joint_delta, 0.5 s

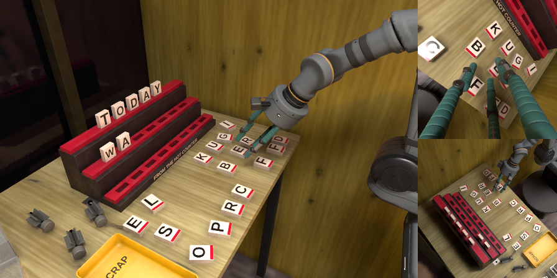R joints 9 -3 -6 134 5 24 68, 580 -42 74, 52 2 -85, 85 0 52, 49. Torso joints 576. Base. Camera 323 637 571, 41 -72 -55, -87 -50 0

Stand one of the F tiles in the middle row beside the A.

R503526583410393663484500 B500500500
